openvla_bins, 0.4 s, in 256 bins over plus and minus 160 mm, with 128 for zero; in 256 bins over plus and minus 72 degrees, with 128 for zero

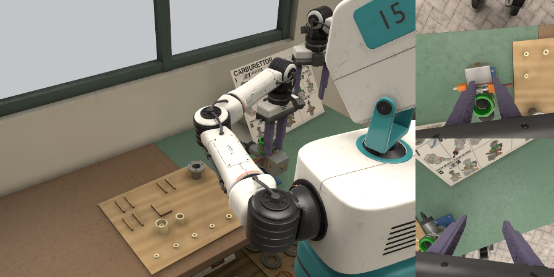R 331 -142 1423, -1 83 56, 100 -4 7, 74. L 201 30 1325, -1 84 55, -77 34 -53, 36. Base. Camera 914, 1 -83 -55

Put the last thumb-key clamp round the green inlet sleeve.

128 128 128 128 128 128 148 128 129 128 128 128 128 96 128 128 128
